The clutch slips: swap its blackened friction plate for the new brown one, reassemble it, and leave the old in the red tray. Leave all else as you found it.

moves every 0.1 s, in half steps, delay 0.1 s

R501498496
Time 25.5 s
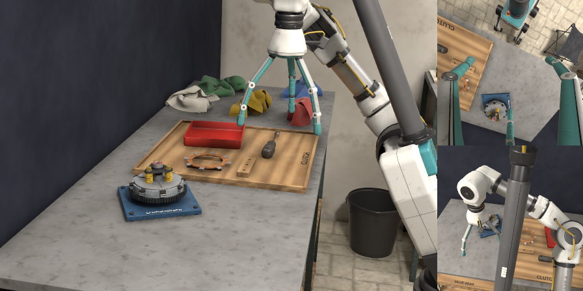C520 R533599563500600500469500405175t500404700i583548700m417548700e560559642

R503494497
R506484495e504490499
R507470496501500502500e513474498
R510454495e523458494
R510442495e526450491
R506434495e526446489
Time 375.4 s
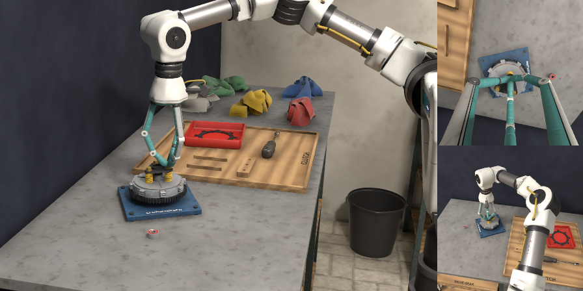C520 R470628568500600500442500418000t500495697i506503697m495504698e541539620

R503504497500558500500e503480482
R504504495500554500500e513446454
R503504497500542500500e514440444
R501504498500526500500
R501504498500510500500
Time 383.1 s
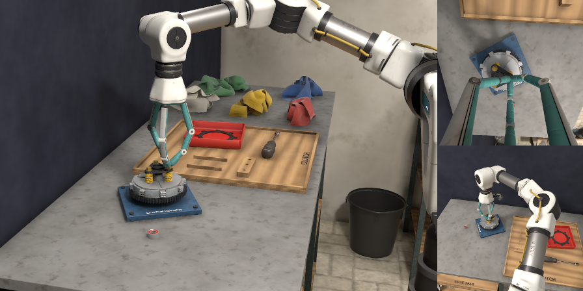C520 R470628568500600500561500421000t500495698i506503698m495503698e540545623

R502504499500642500500
R502504499500642500500
R502504499500642500500e504480487
R502504499500638500500
R502504499500614500500
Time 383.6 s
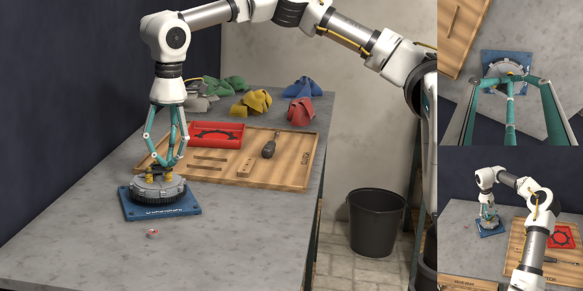C520 R470628568500600500461500408000t500495698i506503698m495503698e541540620

R502504499500588500500
R501504498500568500500
R503504497501560498500e502474471
R503504497501552498500e512444445
R503504497500536500500e515444448
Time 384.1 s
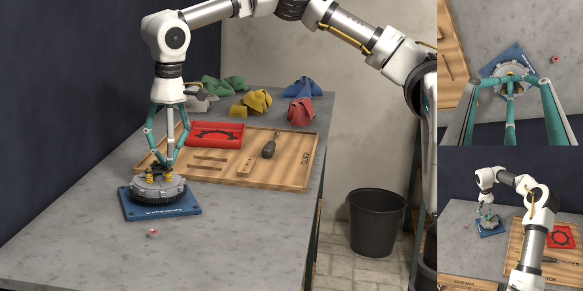C520 R470628568500600500418500442000t500495698i506503698m495503698e543534616

R502504499
R502504499500506500500
hold
hold
R502500499m512493495
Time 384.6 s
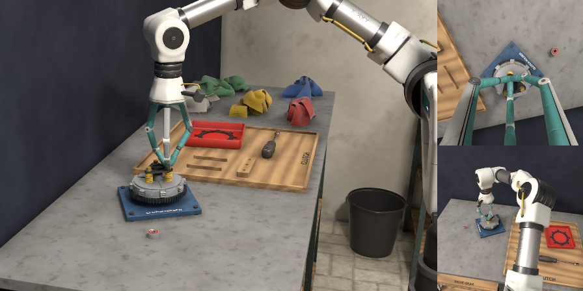C520 R470628568500600500413500450000t500495698i506503698m495503698e544529612

R502496499500490500500t500504498i493496497m507496496
R503494497500450500500t500496500i501501500m499500499e491526524
R503492497500404500500t500491501i506504501m493504501e483550543
R503492497500370500500i507504502e481566553
R500494500500358500500e480568546
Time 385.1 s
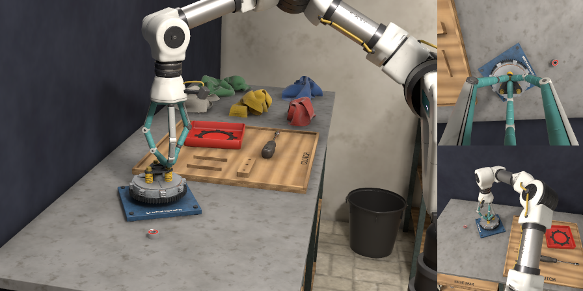C520 R470627568500600500444500417012t500487699i510506699m489506699e543535617

R500496500500354500500t500498501
R501496498500354500500
R503498497500352500500
R503500497502352501500
R501498498502352501500
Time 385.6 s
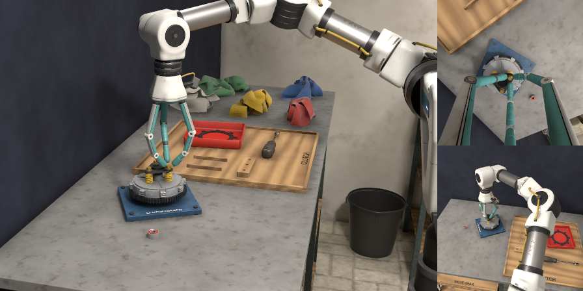C520 R470627568500600500547499412016t500485700i512507700m488507699e540544623

R502498499500354500500e492524506
R503498497500354500500
R503498497500354500500
R501498496499352502500
R501498498500352500500
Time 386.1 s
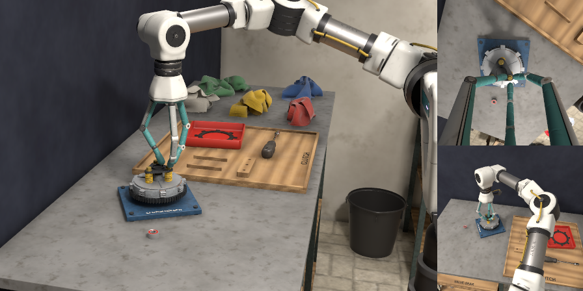C520 R470627568500600500600500501016t500485700i512507700m488507699e539549624

R502500499500354500500e493520504
R501498498500354500500
R503498497500354500500
R503498497500352500500
R501502498499352502500
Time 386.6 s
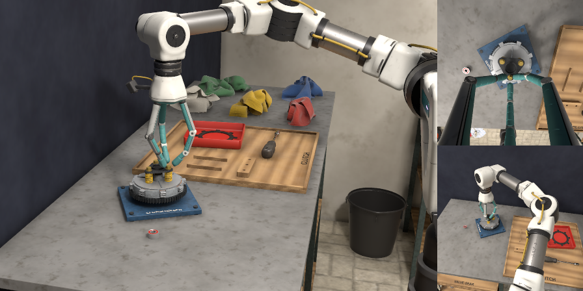C520 R470627568500600500546500589016t500485700i512507700m488507699e538552625

R501506498500360500500
R502506499500402500500
R501502498500448500500
hold
R503498497
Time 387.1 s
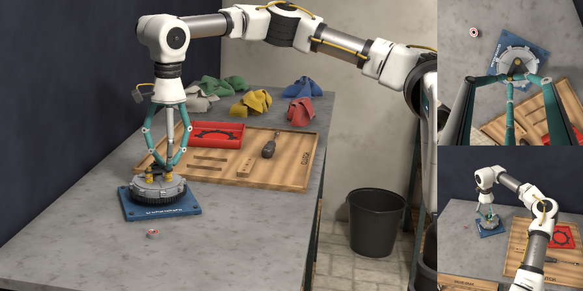C520 R470628568500600500482500598016t500485700i512507700m488507699e537556626

hold
Rt500503500i497498500m502499501
R501500498t500505500i496497500m503498501
R501502498t500505500i495497500m504497500
Rt500505500i495497500m505497500
R503500497500508500500t500501500i499500500m505497500e499498498
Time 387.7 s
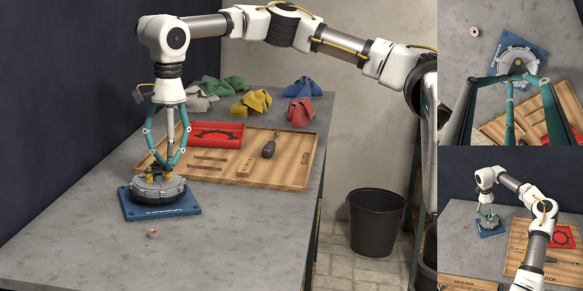C520 R470628568500600500482500598007t500490700i508505700m491505700e537556626

R503500497500548500500t500504498i495497498m505497498e499492496
R503502497500596500500t500511496i487492494m513493494
R501500498502630501500t500516493i479488490m519488490
R502502499502644501500t500511496i484492493m514490493
R501504496500648500500t500505498i491496496m508494496
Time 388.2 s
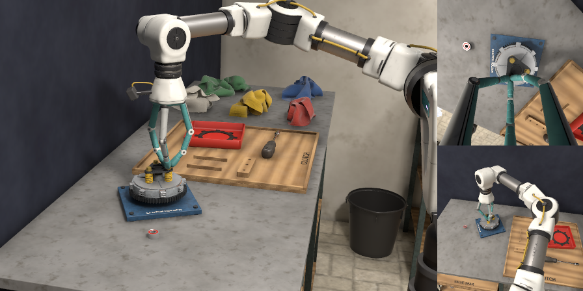C520 R470628568500600500535500594000t500495698i506502698m495504698e538553626

R501504496500650500500t500506498i490495496m509494496e502486494
R501504498500648500500t500507497i488494495m511493495
R501504498500648500500t500508497i487493494m512492494
R501504498500648500500t500509497i485492494m513491494
R501504498500650500500t500510496i484491493m515490493
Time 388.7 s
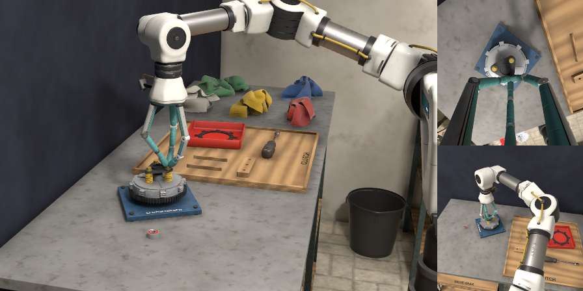C520 R470628568500600500599500513000t500495698i506503698m495504698e539549625

R501504498501650498500t500511495i483491492m516490492e505480491
R501504498500648500500t500512495i482490491m518489491
R501504498500648500500
R501504498500648500500
R501504498501650498500
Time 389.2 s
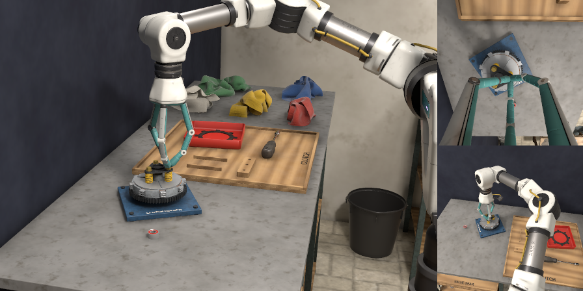C520 R470628568500600499557500418000t500495697i506502698m495504698e540544623

R502504499501650498500
R502504499500648500500
R502504499500644500500e506474485
R502504499500618500500
R502504499501590498500i480492492
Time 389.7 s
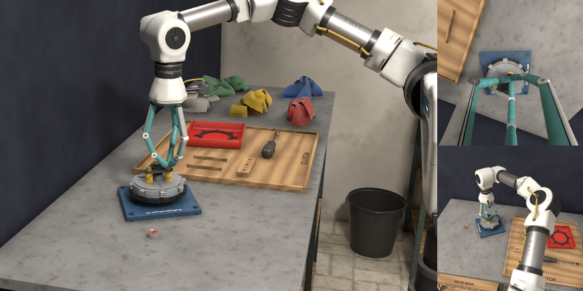C520 R470628568500600499455499411000t500495697i507500698m498506698e541539620

R502504499500568500500
R503504497500560500500e502486486
R504504495500556500500m514485492e511452455
R503504497502544499500e513448448
R502504499
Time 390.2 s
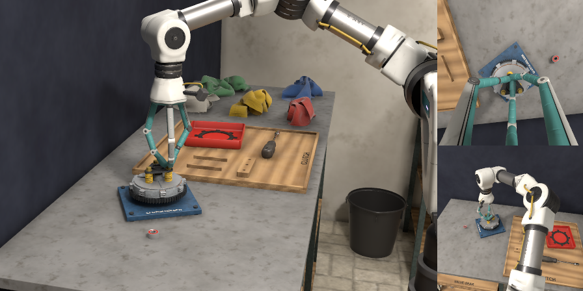C520 R470628568500600499418500443001t500495697i507499698m499508698e544531614

R502504499500510500500
hold
hold
R502500499m514486492
R502496499t500507497i486497494m508489494
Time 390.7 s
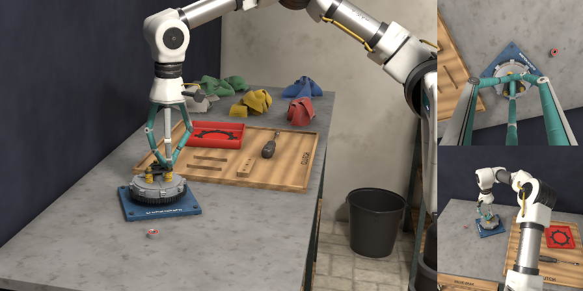C520 R470628568500600499414500449001t500495697i507499698m499508698e544530612

Rt500494500i500505499m494497499
Rt500482502i512512501m482504501
R502492499502496501500t500481503i515512502m479506503
R503488497502488501500m485506502
R501478490500464500500m494502501e493514509
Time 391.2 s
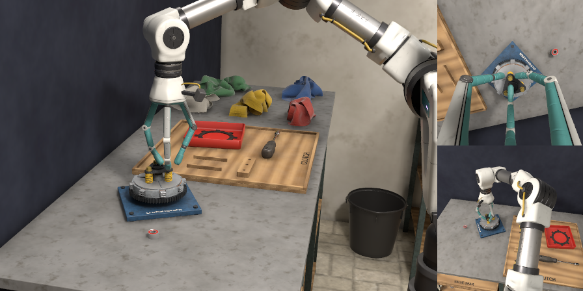C520 R470627568500600500415500447035t500476700i520512699m479513699e544529612

R499470481500438500500m499500500e488526513
R496470463500410500500e478542510
R493478444500390500500
R491488429500380500500
R490494418500376500500
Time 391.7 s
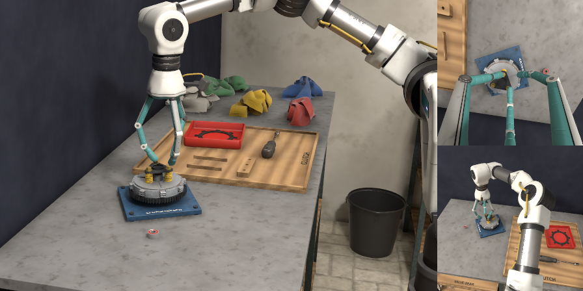C520 R469622560500600500464500407037t500475700i521512699m478513700e541536612

R491496416500376500500
R491498414500376500500
R491500414500376500500
R491504414499376502500
R491518416499376502500
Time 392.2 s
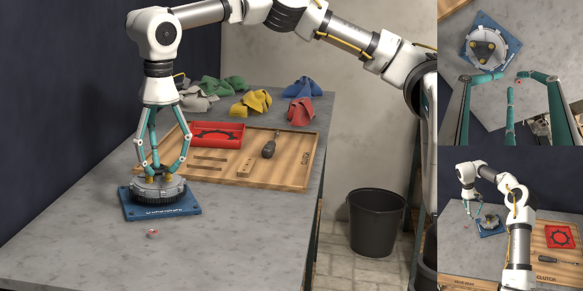C520 R466622542501600500553499415037t500475700i521512699m478513700e534543600

R490538418499378502500
R491568431499396502500
R495590444500418500500
R497588466500450500500
R499574481499472502500
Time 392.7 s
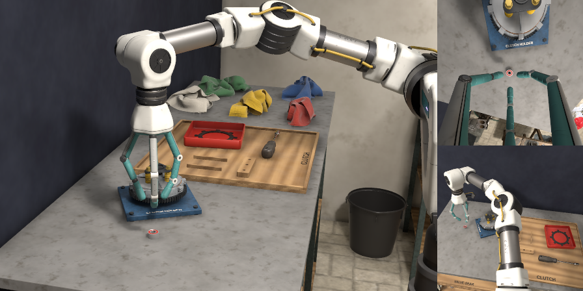C520 R465637528501600500596499471037t500475700i521512699m478513700e530555589

R502546494e493522496
R503526497
hold
hold
hold
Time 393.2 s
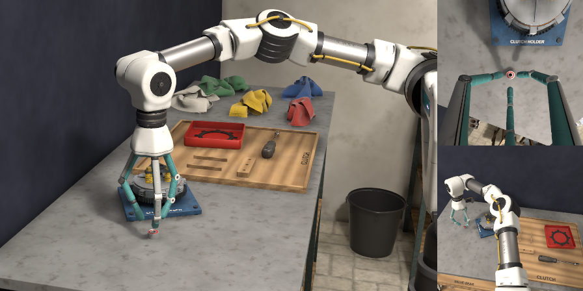C520 R465643527500600499597500475037t500475700i521512699m478513700e529558589

hold
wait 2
R502508499
R504516499
R504528499
R502532499502500501500
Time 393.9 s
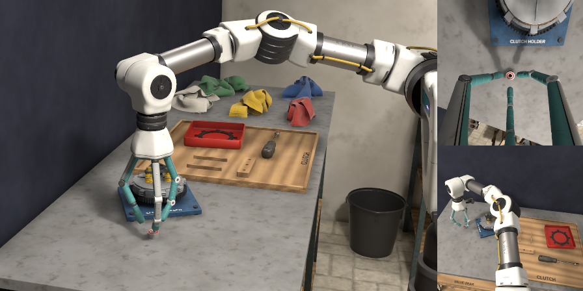C520 R465645528500600499597500475037t500475700i521512699m478513700e529559590

R502532499
R503524497
R502514499
hold
hold
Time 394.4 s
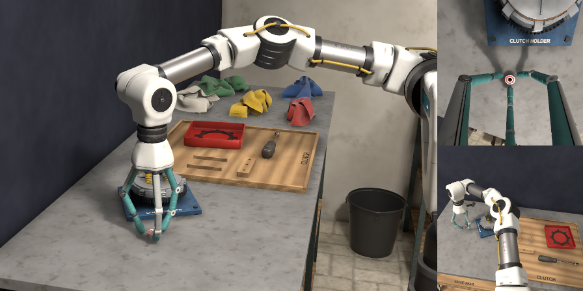C520 R465651528500600500597500475037t500475700i521512699m478513700e528561589

hold
Rt500503500i498499500m502498500
Rt500506500i496498500m504497500
Ri496498500m504497500
Rt500506500i496498500m505498500
Rt500506500i496498500m505498500
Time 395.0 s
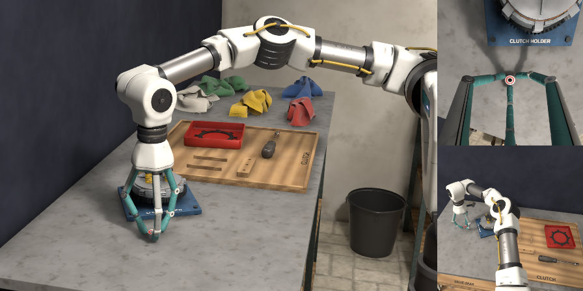C520 R465651528500600500597500475026t500482700i517510699m483510700e528561589

Rt500506500i496498500m505498500
Rt500502500i496497500m504497500
Rt500504498i496497498m504497498
Rt500509497i490494496m511493496
Rt500515495i484491494m517490493
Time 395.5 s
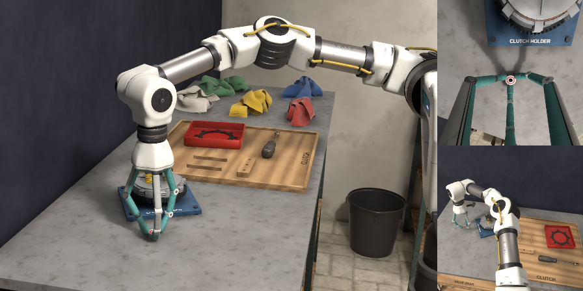C520 R465651528500600500597500475019t500486699i515509699m486509700e528561589

Rt500514495i483490494m518490493
Ri483490493m517489493
hold
hold
hold
